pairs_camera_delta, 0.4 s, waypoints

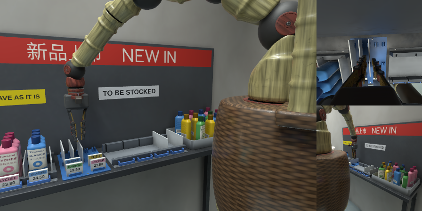R -339 129 899, 0 99 16, 87 -8 48, 18. Base. Camera 368, 0 -99 -16

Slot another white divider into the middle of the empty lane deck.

position x=+1 y=+33 z=+5 | base forward=+0 left=+0 turn_left=+0.0
